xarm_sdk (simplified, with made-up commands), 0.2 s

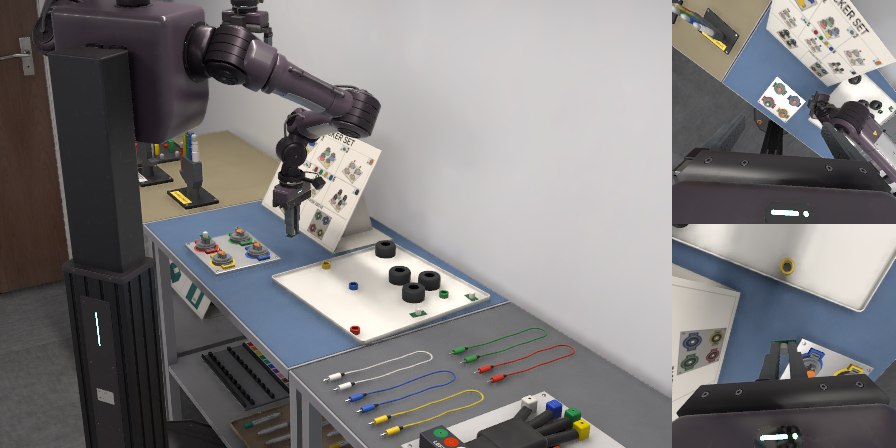R 379 -201 85, 0 1 -100, -99 11 0, 12. L 440 -49 501, 0 0 -100, 0 -100 0, 110. Base. Camera -1491 -1171 971, 84 38 -38, 41 -91 0
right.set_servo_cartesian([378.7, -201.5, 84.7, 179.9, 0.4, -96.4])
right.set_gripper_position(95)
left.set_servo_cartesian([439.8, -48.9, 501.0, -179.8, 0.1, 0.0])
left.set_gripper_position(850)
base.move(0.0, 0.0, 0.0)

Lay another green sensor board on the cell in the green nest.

right.set_servo_cartesian([382.3, -157.1, 84.9, 179.9, 0.4, -80.9])
right.set_gripper_position(2)
left.set_servo_cartesian([439.9, -48.9, 501.0, -179.9, 0.1, 0.0])
